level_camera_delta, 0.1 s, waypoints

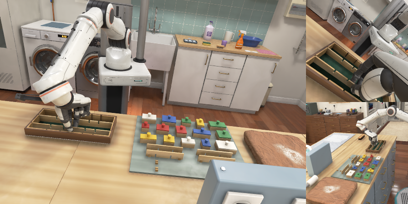R -266 538 707, 3 100 7, 0 -7 100, 0, tips 21 57 177, 33 76 178, 8 76 178, -15 61 79, -31 60 72. Base. Camera 579, 6 48 88, 99 -12 0

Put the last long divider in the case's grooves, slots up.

R500501500500500500500t501510496i499495498m500495498r500500500l501499501 B500500500
